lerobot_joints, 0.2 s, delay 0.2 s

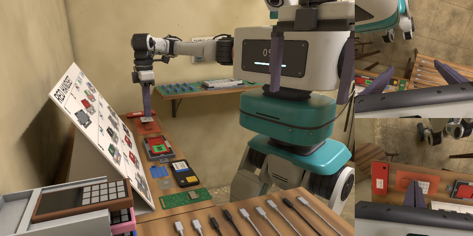R joints 94 86 -84 124 -85 98 -119, 336 -382 47, 0 -1 -100, 39 92 -1, 1. L joints 133 48 -91 121 131 -101 77, 293 179 219, 0 0 -100, 0 100 0, 128. Torso joints 284. Base. Camera 819 423 358, -58 -74 -34, -78 62 -4
{"right_j1.pos": 94.0, "right_j2.pos": 86.0, "right_j3.pos": -84.5, "right_j4.pos": 123.9, "right_j5.pos": -84.7, "right_j6.pos": 98.0, "right_j7.pos": -119.0, "right_grip.pos": 1, "left_j1.pos": 133.2, "left_j2.pos": 48.4, "left_j3.pos": -91.3, "left_j4.pos": 121.4, "left_j5.pos": 131.1, "left_j6.pos": -100.7, "left_j7.pos": 76.6, "left_grip.pos": 100, "t1.pos": 283.9, "forward.pos": 0.0, "left.pos": 0.0, "turn_left.pos": 0.0}

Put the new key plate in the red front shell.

{"right_j1.pos": 98.3, "right_j2.pos": 70.3, "right_j3.pos": -90.3, "right_j4.pos": 122.6, "right_j5.pos": -83.7, "right_j6.pos": 94.9, "right_j7.pos": -104.6, "right_grip.pos": 0, "left_j1.pos": 133.1, "left_j2.pos": 48.5, "left_j3.pos": -91.4, "left_j4.pos": 121.7, "left_j5.pos": 130.9, "left_j6.pos": -100.5, "left_j7.pos": 76.7, "left_grip.pos": 100, "t1.pos": 285.8, "forward.pos": -0.1, "left.pos": 0.0, "turn_left.pos": 0.0}
